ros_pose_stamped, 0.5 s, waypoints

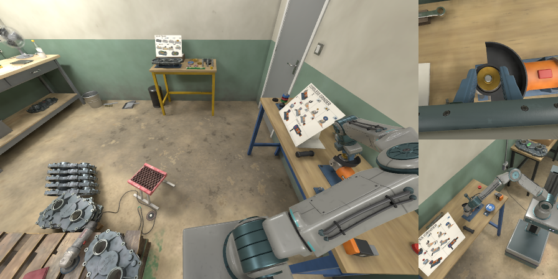R 361 -615 148, -10 -55 -83, -98 18 -1, 34. Base. Camera 5 138 703, 71 -10 -70, -14 -99 0
pose: {position: {x: 0.3615, y: -0.6148, z: 0.1479}, orientation: {x: 0.611, y: -0.736, z: 0.189, w: 0.223}}
gripper: {position: 0.0343}
base: {forward: 0.0000, left: 0.0000, turn_left: 0.000}

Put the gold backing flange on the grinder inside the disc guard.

pose: {position: {x: 0.3616, y: -0.6150, z: 0.1424}, orientation: {x: 0.611, y: -0.735, z: 0.189, w: 0.224}}
gripper: {position: 0.0000}
